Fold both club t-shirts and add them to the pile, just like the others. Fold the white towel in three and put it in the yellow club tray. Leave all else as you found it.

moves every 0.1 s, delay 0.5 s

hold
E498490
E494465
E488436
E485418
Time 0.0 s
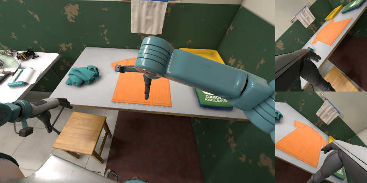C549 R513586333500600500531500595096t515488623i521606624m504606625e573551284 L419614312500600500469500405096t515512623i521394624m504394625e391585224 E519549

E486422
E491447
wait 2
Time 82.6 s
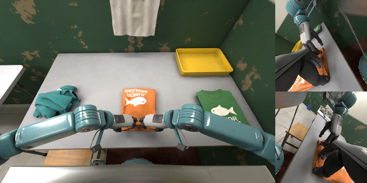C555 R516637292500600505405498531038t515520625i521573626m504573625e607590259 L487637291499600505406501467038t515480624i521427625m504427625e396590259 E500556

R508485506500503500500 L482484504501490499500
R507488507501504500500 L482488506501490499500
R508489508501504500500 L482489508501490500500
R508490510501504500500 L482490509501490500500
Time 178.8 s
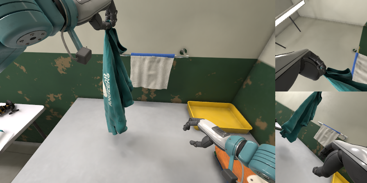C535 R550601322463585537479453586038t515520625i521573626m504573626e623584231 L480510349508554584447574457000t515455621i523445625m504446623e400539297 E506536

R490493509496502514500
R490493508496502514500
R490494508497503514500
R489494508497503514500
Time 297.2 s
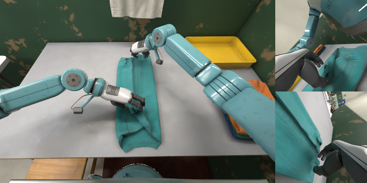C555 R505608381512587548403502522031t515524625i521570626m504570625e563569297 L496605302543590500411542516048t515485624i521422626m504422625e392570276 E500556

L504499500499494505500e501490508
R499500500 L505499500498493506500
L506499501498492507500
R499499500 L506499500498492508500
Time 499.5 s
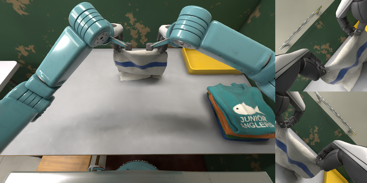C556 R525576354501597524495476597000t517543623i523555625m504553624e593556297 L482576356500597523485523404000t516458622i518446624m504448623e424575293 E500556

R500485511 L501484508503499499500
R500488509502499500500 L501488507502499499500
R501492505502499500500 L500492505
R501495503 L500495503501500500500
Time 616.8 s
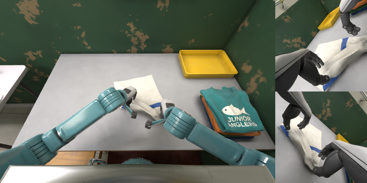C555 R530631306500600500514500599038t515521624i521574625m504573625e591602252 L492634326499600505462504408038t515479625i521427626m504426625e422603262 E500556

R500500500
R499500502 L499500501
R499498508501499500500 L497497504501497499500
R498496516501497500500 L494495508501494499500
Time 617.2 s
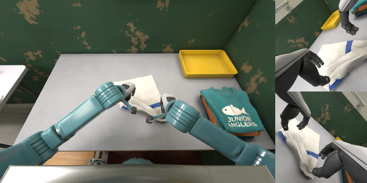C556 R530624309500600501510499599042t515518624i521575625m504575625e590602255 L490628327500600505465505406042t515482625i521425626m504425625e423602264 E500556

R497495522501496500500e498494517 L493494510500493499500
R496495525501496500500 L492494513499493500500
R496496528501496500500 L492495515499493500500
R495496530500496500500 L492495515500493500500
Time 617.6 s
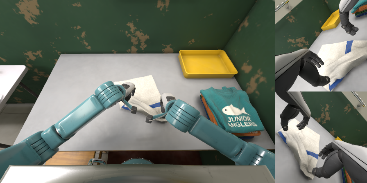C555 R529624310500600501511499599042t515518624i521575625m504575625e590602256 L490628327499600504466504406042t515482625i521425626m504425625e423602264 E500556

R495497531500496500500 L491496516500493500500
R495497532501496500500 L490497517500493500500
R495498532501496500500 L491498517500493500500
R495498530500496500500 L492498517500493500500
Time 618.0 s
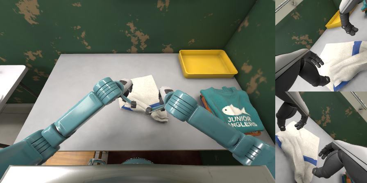C556 R528622320500600503505497600042t515518624i521575625m504575625e588599263 L487625332500600504476504403042t515482625i521425626m504424625e424601266 E500556

R496499529500496500500 L492499517500493500500
R496500528501496500500e495490515 L492500515499493499500
R496502527501496500500e495490514 L492501515499493499500
R496503526500496500500e494492513 L492502515500494500500
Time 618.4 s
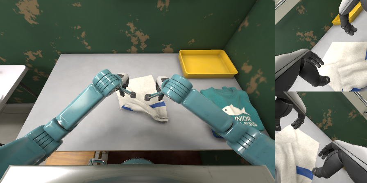C555 R526621332500600503500497600042t515518624i521575625m504575625e586597269 L483624338500600504485504401042t515482625i521425626m504424625e426600268 E500556

R495505525500496500500 L493505515500494500500
R496507525500496501500 L493506515500494500500
R496509526500496501500 L493506515500494500500e502495508
R496510526500496500500 L493508515500493500500e499493510
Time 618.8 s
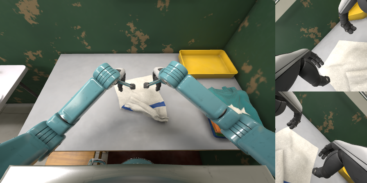C556 R524621344500600503494497600042t515518624i521575625m504575625e582593276 L480623345500600503496503400042t515482625i521425626m504424625e428599271 E500556

R496511525500496500500 L492510515499493500500e498491511
R496512524500496500500 L492511515499494500500e500493510
R497514524500496500500 L493511515500494500500
R496515523500497500500 L494512515500494500500
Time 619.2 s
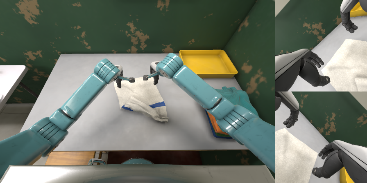C556 R522623355500600502488498599042t515518624i521575625m504575625e579590282 L477625351500600502505502400042t515482625i521425626m504424625e430598274 E500556

R496513521500497500500 L495510514500495500500
R497510517500497500500 L496509510500496500500
R499507511 L497507506500497500500
R500505506 L498504504500498500500
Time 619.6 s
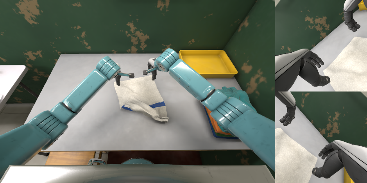C555 R520629368500600501481499598042t515518624i521575625m504575625e571585288 L473630359500600501516501401042t515482625i521425626m504424625e430594279 E500556

R500502503
L500500501
hold
hold
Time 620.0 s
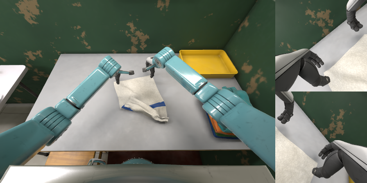C556 R519633375500600500477500597042t515518624i521576625m504575625e566582292 L471634363500600500522500402042t515482625i521425626m504424625e432593281 E500556

R500504499500499500500 L500504500
R500508499 L500507500
R499509499 L500509499
R500509499499500500500 L500509500
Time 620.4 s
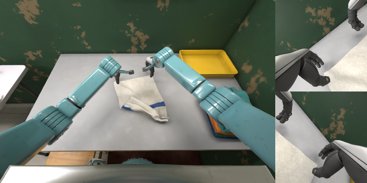C555 R519635377500600501477499597042t515518624i521576625m504575625e565581293 L471635365500600500524500403042t515482625i521425626m504424625e433593281 E500556

R500509499 L501509500
R500509499 L501508499
R500509499 L500508499
R500508499 L499508500
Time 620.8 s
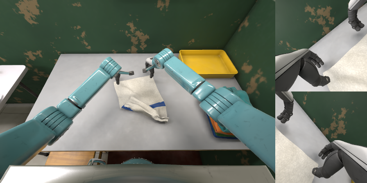C555 R519637377500600501476499597042t515518624i521576625m504575625e564582292 L471637365500600500524500403042t515482625i521425626m504424625e433593281 E500556

R500505499
L500502500
R500500500
hold
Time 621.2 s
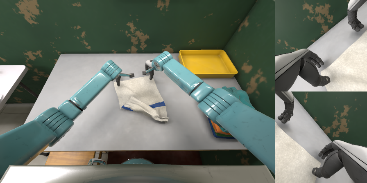C555 R518640376500600500476500597042t515518624i521576625m504575625e563582292 L471640364500600500524500403042t515482625i521425626m504424625e434594280 E500556

hold
R500502500 L500501500
R500503500 L500503500
R500504500 L500503500
R500504500 L500503500
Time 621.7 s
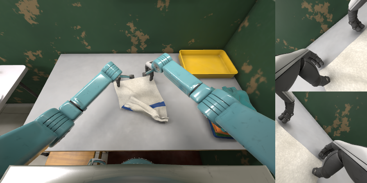C555 R518642376500600500476500597042t515518624i521576625m504575625e563583291 L471642364500600500524500403042t515482625i521425626m504424625e434594280 E500556

R500504500 L500503500
R500504500 L500504500
R500505500 L500504500
hold
R501504500 L499504500
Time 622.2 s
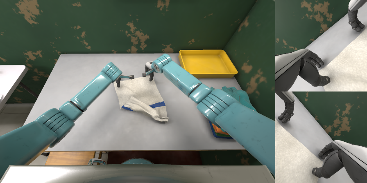C555 R518643376500600500476500597042t515518624i521576625m504575625e562583291 L471643364500600500524500403042t515482625i521425626m504424625e435594280 E500556

Rt501503500i500498500m500498500 Lt501498500i500502499m500502500
Rt501505500m500499500 L499505500t501495499i500504499m500501500
R501505499t501503500m500499500 Lt501491499i500506499m500502500
Rt501505500i500498500 L499504500t501491499
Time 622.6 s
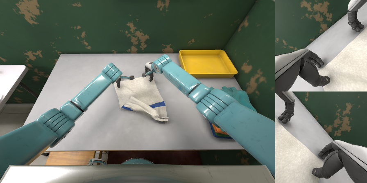C555 R518644377500600500476500597043t514518624i521576625m504575625e561583292 L471644365500600501524501403042t515482625i521425626m504424625e435594280 E500556

R501505500t501509499i500495500m500498500 Lt501491499i500505499m500502499
Rt501501500i500500501m500500501 Lt501489498i500507499m500504499
Rt501508499i500496500m500497500 Lt501492498m500504499
Rt501508499i500495499m500496499 Lt500496500i500503500m500503500
Rt501509499i500495499 L500503500m500502500
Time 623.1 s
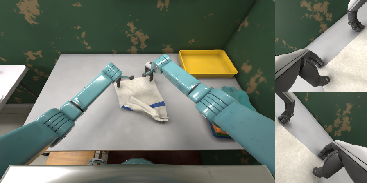C555 R518644376500600500476500597040t514519624i521574625m504574625e561583292 L471644365500600500524500403037t515480624i521428625m504426625e435594280 E500556

Rt501513497i500491498m500494499 L500504500
Rt501513497i500491498m500494499 Lt500499500i500501500m500502500
Rt501513497i499491498m500494499 Lt500497500i500503500m500503500
R501504500t501506499i500495499 L499504499
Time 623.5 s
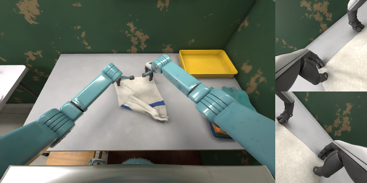C555 R518644376500600500476500597034t515523624i521570625m504573625e561583292 L471644365500600500524500403021t516468622i521436624m504429624e435594280 E500556

R501504500t500500501i500499500m500498500 Lt500499500m500502500
R501504499t499496502i500501501m500499501 Li500501500
R501505499t499494502i500503501 Lt500503501
Rt499493502m500500501 Lt500502501
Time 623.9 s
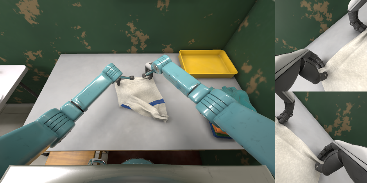C555 R518644376500600500476500597013t516536621i521562624m504566624e561583292 L471644365500600501524501403018t515467623i521437624m504431624e435594280 E500556

Rt499493502i500504501m500501501 Lt500500501i500501500m500501500
Rt499491503i500504502m500501502 Lt500498500i500502500m500502500
Rt500495502m500502501 Lt501493498i500506499m500504500
Rt500500501i500500501m500501501 Lt501490497i499508498m500505499
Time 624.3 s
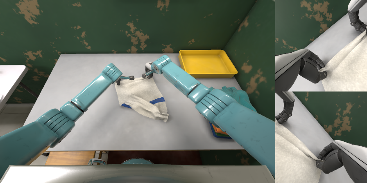C555 R518645377500600500476500597004t516541621i521558623m504563623e561583292 L471644365500600501524501403014t516465622i521439624m504434624e435594280 E500556

R502506499t500503500i500499500m500499500 Lt501492497
R502505499t500504499i500498499 Lt500493498i500506498m500503499
Rt501509497i500495498m500496499 L499504500m500503500
Rt501510497i500493498m500496499 Lt501492497i500507498m500503499
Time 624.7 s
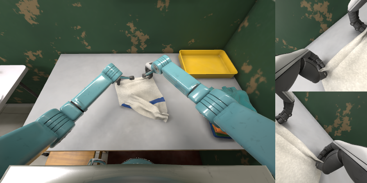C555 R518644377500600501476499597008t516538622i521560624m504562624e561583292 L471644365500600501524501403012t516464623i521439624m504435624e435594280 E500556

Rt502516494i500489497m500494498 L500504499t501486494i499511496m500505498
R501505499i500490496
Ri499490496m500495498 L500505499t501486495m500504499
Rt501515493i499489496m500495498 Lt502485494i500512496m500505499
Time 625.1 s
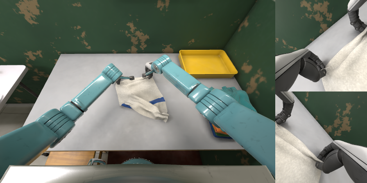C555 R518644377500600500476499597007t515539622i521560624m504562625e561583292 L471644365500600501524501403002t516459621i521444623m504439623e435594280 E500556

Rt502517492i499487495m500494498 Lt502483493i500513495
Lt502482492i499514495m500506498
Rt502518492 L500504499
Ri499486495 Li498514494m500506498
R501506499m500494498 Lt502481492i499515494
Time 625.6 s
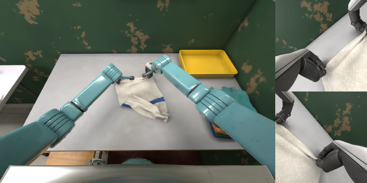C555 R518644377500600501476499597000t516543621i521558624m504559624e561583292 L471644365500600501524501403000t516458621i521444624m504442623e435594280 E500556

Lt502480492
L499505500m501505498
R502505499t502519491i500486494m501494497 Lt503480491i500516493m501506497
hold
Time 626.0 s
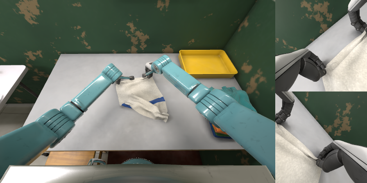C555 R518644377500600501476499597000t516543622i521558624m504558624e561583292 L471644365500600501524501403000t516459622i520444624m504444624e435594280 E500556

Rm501494497 Lt503479490
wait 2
R501504499 L498504499
R501502499 L499502499
R501497498 L499497499t503479491i500517493
R501491498500500499500 L499492499
R500484498501501500500 L500485499501500500500
R500481498502501500500 L500481500m500506498
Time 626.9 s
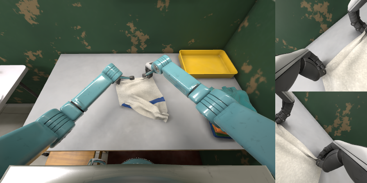C555 R518644377500600501476499597000t516543622i521557624m505557624e561583292 L471644365500600501524501403000t516458622i520444625m505444624e435594280 E500556

R500479498 L500478499501501500500
R500476498502501500500 L501476500502501500500i500518492
R500474497502501500500 L501476500502501501500t503479490
R501475497502501500500 L501475499502501501500
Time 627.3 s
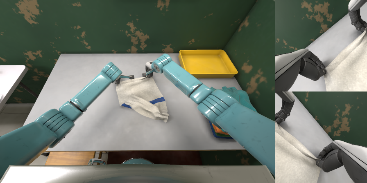C556 R518642376500600501476500597000t517543622i521557624m505557624e563583291 L471642364500600501524501403000t516458622i519444625m505445623e434594279 E500556

R500475497503501500500 L501475499503501500500
R501475496504502500500 L501475500504501500500
R501476496505502500500 L501475500505502500500
R501476496505502500500 L501475500505502500500e493495503
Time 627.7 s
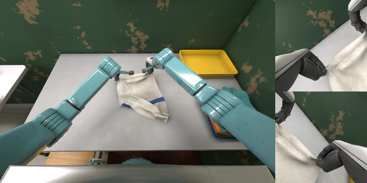C556 R518632375500600504477496597000t516543622i521557624m505557624e567584290 L471632364500600503523503403000t515458623i518444625m505446624e433594280 E500556

R501475496505502500500 L501476500504502501500
R502475496504502500500 L501475500504502501500
R502476496504502500500 L502476500505502500500
R502475497505502500500e507496502 L501475500505502500500
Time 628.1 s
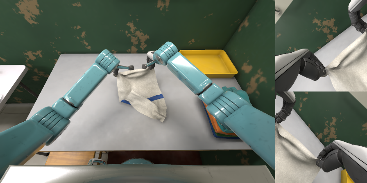C555 R519621373500600509479491597000t516543622i521557624m505557624e570584290 L471621364500600509521509403000t514458623i517444625m505446624e431593281 E500556

R502475497505502501500 L501475500505502500500
R501475498505502501500 L501475500505502500500
R501475499505502500500 L500476501505502501500
R501475499505502500500 L500476502505502501500
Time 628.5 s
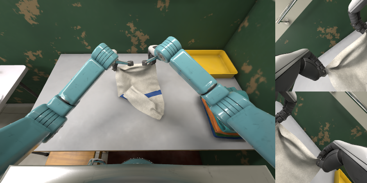C555 R519610372500599516482484597000t516543622i521557624m505557624e573584289 L472610364499599516518516403000t514458623i517444625m505446624e429591282 E500556

R502476500505502501500 L501475502506502501500
R502476500506502501500 L501475503506502501500
R502476500506502500500 L501476504506502501500
R501475501506502500500 L501476505506502501500
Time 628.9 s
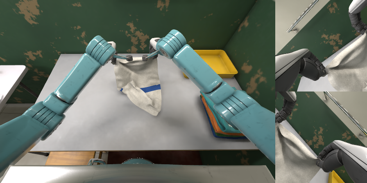C555 R520599371500597524485477596000t516543622i521557624m505557624e575583290 L472599364500597523515523404000t514458623i517444625m505446624e428589283 E500556

R502475501506502501500 L501475506506502501500e497490508
R501475501506502501500 L502475506506502501500e497490509
R501476502506502501500 L502476506506503501500
R501477502506502501500e501492505 L502476506506503500500
